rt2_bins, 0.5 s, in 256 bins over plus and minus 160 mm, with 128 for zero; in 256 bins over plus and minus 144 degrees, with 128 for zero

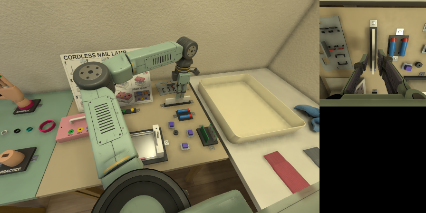R 677 -284 84, 0 0 -100, -99 13 0, 26. Base. Camera 231 -25 545, 63 -21 -75, -31 -95 0

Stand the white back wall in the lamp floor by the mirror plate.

0 127 129 110 128 128 128 200 128 128 128
